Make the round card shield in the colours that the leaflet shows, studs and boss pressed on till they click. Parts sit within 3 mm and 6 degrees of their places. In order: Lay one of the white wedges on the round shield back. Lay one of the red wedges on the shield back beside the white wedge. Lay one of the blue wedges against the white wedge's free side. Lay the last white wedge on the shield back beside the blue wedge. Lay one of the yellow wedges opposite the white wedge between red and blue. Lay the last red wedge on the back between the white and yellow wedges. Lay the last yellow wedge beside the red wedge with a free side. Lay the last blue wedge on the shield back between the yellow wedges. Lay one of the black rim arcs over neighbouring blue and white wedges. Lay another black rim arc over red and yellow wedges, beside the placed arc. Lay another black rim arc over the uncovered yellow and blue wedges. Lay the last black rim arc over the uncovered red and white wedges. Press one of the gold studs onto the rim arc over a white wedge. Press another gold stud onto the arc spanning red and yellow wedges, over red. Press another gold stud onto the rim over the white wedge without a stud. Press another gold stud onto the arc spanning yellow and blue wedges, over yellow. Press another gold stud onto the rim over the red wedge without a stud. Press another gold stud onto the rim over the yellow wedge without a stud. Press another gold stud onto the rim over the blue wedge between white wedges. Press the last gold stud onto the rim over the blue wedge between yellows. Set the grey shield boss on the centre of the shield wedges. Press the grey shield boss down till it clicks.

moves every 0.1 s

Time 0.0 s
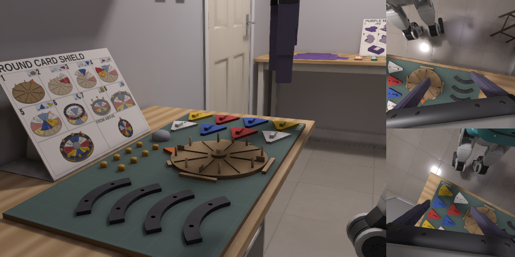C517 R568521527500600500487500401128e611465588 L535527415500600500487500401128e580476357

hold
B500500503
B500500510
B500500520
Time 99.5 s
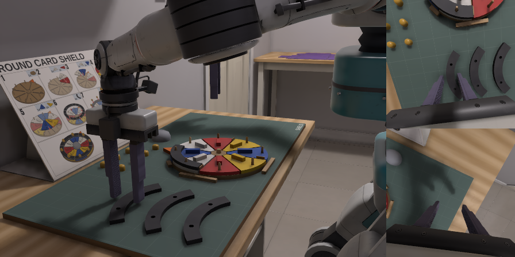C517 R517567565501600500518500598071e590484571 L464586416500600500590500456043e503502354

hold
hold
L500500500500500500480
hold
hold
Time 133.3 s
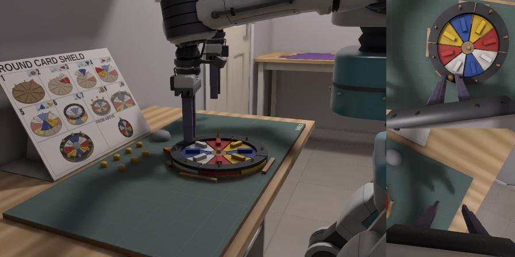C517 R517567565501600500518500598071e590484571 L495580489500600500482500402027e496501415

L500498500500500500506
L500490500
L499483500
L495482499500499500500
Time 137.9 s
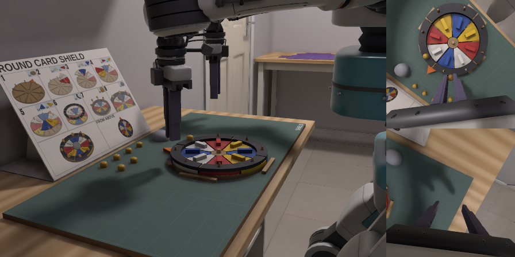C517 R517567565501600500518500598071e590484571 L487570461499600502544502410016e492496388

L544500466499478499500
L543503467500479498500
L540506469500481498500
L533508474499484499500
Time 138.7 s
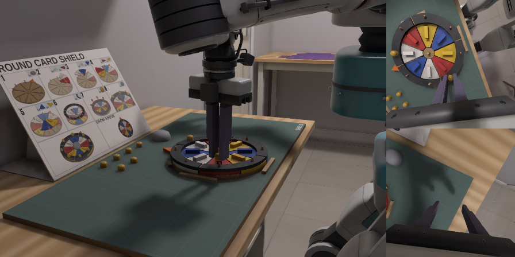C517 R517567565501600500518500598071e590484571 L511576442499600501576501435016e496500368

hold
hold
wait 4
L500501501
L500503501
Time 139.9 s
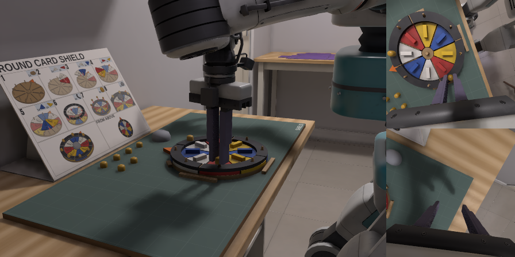C517 R517567565501600500518500598071e590484571 L511578442499600501576501435016e496501369

L500505500
L500505500
L500504500500499499500
hold
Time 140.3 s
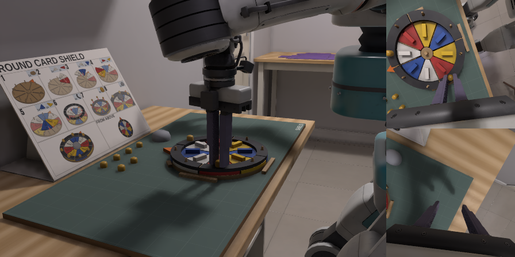C517 R517567565500600500518500598071e590484571 L511579442500600501577500436016e496502369

L500501500500500500500
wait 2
L500503500
L500505500
L500508500
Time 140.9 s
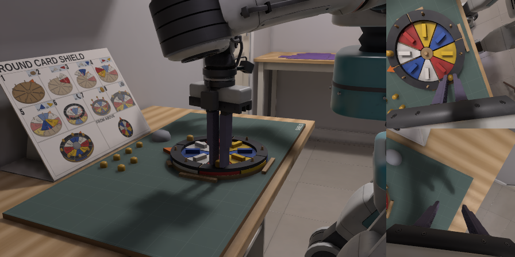C517 R517567565500600500518500598071e590484571 L511580442499600501576501435016e496502369

L500509500
L500509500
hold
L500510500
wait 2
L499501500
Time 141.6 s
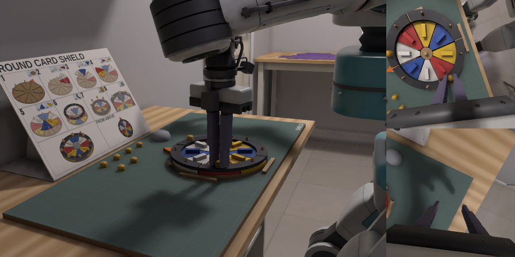C517 R517567565500600500518500598071e590484571 L511580442499600501576501435016e496503369

hold
hold
hold
L500500500
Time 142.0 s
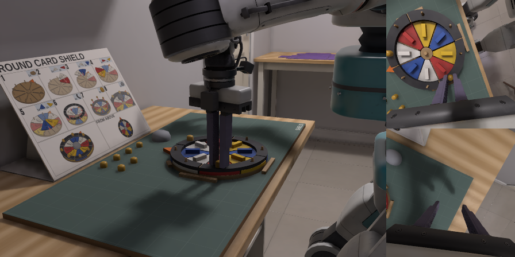C517 R517567565501600500518500598071e590484571 L511580442500600501576501435016e496503369

hold
hold
hold
L500500500500500500511
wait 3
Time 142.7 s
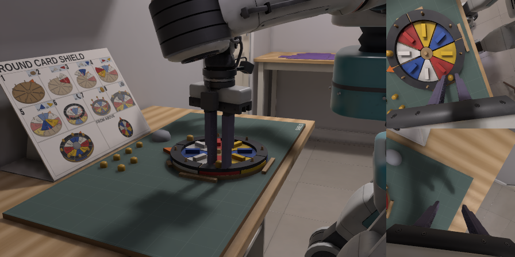C517 R517567565501600500518500598071e590484571 L511580442500600501576501435027e496503369

hold
hold
L500490500
L499480501500500500506
L492480502
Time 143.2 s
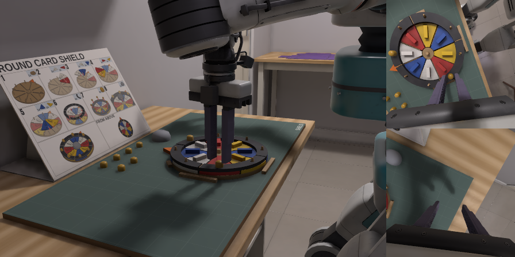C517 R517567565501600500518500598071e590484571 L511575442500600501576501435027e496501368

L484486503
L468490507
L454493511
L447497512
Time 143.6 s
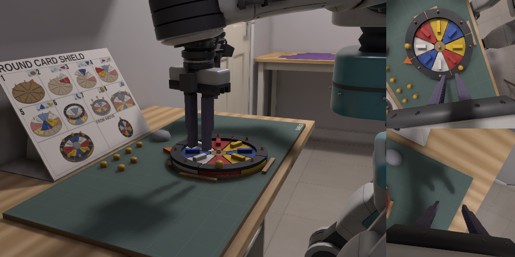C517 R517567565501600500518500598071e590484571 L497570446500600501576500435027e495498370

L446500512
L447503512500500500500
L447505512
L449507511
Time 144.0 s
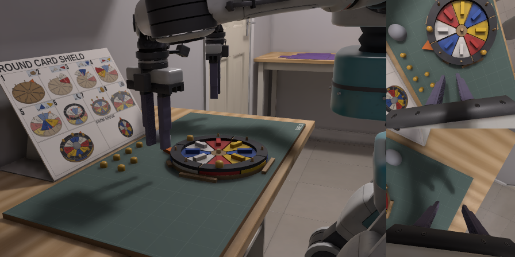C517 R517567565500600500518500598071e590484571 L474571451501600500576499435033e493498379

L453508510
L460510509500500501500
L469511507
L481511505
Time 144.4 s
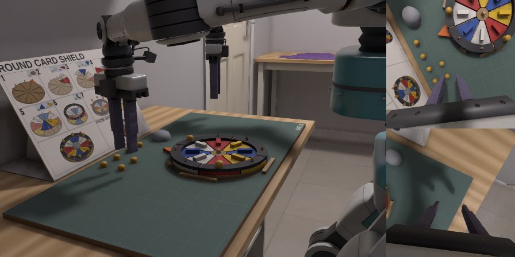C517 R517567565501600500518500598071e590484571 L457575455502600500576499435033e492499390

L490510502
L496506501
hold
hold
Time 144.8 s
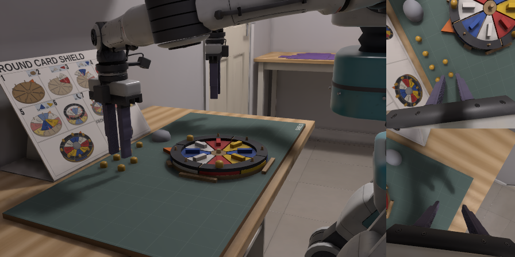C517 R517567565501600500518500598071e590484571 L454578456501600500576500435033e492501392

hold
hold
L500505500
L500509499
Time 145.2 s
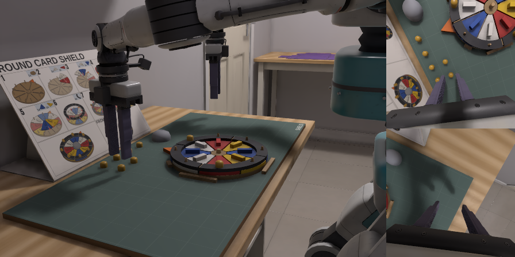C517 R517567565501600500518500598071e590484571 L454579456500600500576500435033e492501392

L500511499
L500512500
L500514500
L500515500
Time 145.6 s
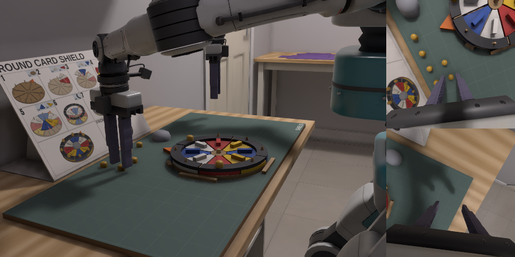C517 R517567565501600500518500598071e590484571 L454585456501600500576500435033e493503393

L500510500
hold
hold
L500500500500500501467
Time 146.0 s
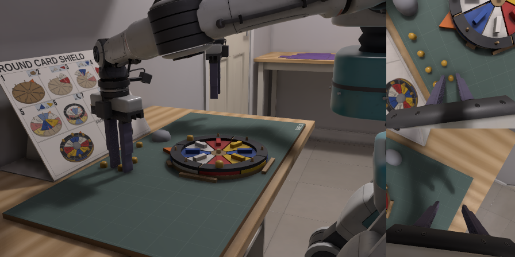C517 R517567565501600500518500598071e590484571 L454586456500600500576500435033e493505394

hold
hold
hold
hold
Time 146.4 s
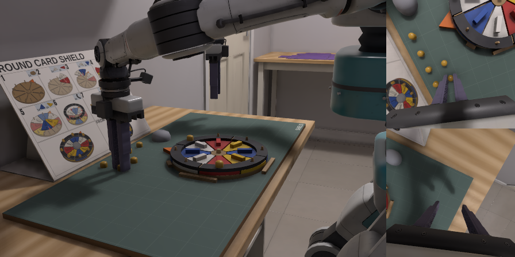C517 R517567565501600500518500598071e590484571 L454586456500600500576500435017e493504393

hold
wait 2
L500494500
L500488500
L500483500
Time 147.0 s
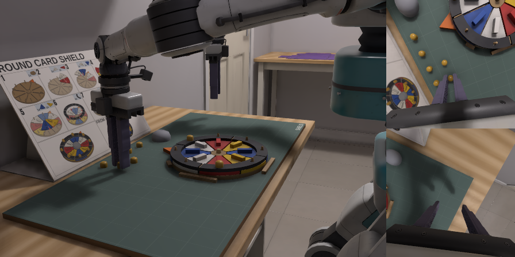C517 R517567565501600500518500598071e590484571 L454584456499600500576501435016e493503393

L501481500
L503482500
L508484499
L523483497
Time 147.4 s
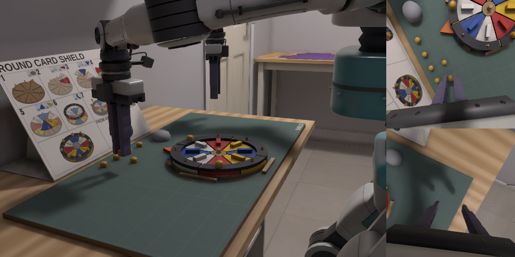C517 R517567565501600500518500598071e590484571 L456576456499600500576501435016e492500390

L538483496
L547488495e501493479
L550494495e502495481
L548500495
